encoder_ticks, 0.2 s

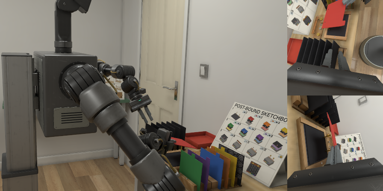R joints 33 34 -83 125 42 -45 -58, 509 -60 119, 84 49 -24, 27 0 96, 1. L joints 83 52 -85 124 -56 -11 60, 502 179 163, 31 -51 -80, -93 1 -37, 20. Torso joints 738. Base. Camera -143 -1144 544, 41 89 -17, 91 -41 3
2424,2432,1107,3472,2523,1533,1385,1,2994,2641,1080,3460,1412,1923,2736,20,738,0,0,2048

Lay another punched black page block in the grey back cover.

2386,2419,1102,3422,2561,1638,1336,0,3017,2636,1077,3350,1361,2075,2714,20,738,0,0,2048
